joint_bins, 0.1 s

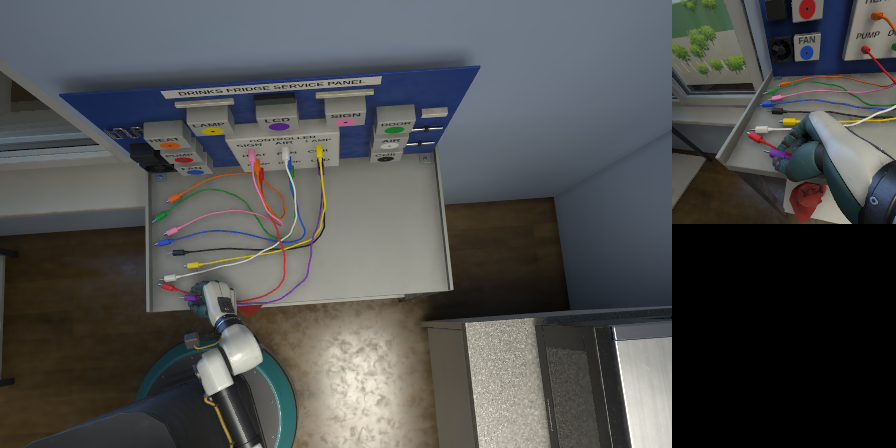R joints -30 16 121 31 -37 36, 334 -201 13, 25 64 -73, 93 -36 0, 1, tips 16 35 124, 16 58 126, 6 44 73, -10 40 65, -21 39 58. Torso joints 440. Base. Camera 185 -498 1270, 17 -5 -98, -30 -95 0

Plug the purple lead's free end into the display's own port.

128 128 128 128 128 128 0 128 128 128 128 128 128 128 128 127 128 128 127 128 128 128 128 128 128 128
